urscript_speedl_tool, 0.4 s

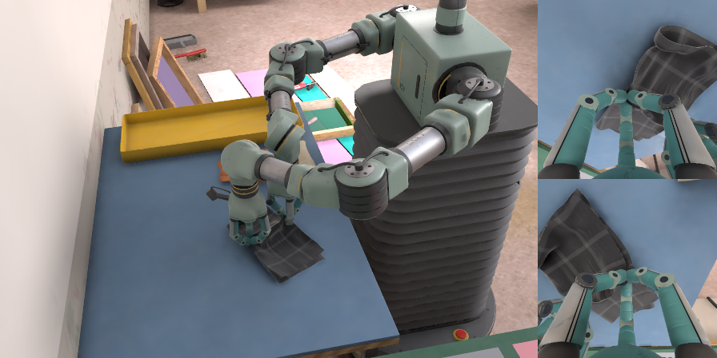R -1 917 1002, 0 100 0, 92 0 -38, 1, tips 0 -8 143, 6 2 142, -10 4 143. L -93 918 931, 0 100 0, -13 0 99, 1, tips 0 9 143, 7 -5 143, -5 -6 143. Base. Camera 961, -3 62 78, 100 5 0

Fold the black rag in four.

speedl(in_tool([-0.001, -0.009, -0.096, 0.00, 0.00, -0.04]), a=5) # right
rq_move(255) # right
set_thumb([0.000, 0.003, -0.001]) # right
set_index([0.000, 0.000, 0.000]) # right
set_middle([0.000, 0.000, 0.000]) # right
speedl(in_tool([0.003, 0.001, -0.096, 0.00, 0.00, -0.04]), a=5) # left
rq_move(255) # left
set_thumb([0.000, 0.000, 0.000]) # left
set_index([0.000, 0.000, 0.000]) # left
set_middle([0.000, 0.000, 0.000]) # left
set_base([0.000, 0.000, 0.000])
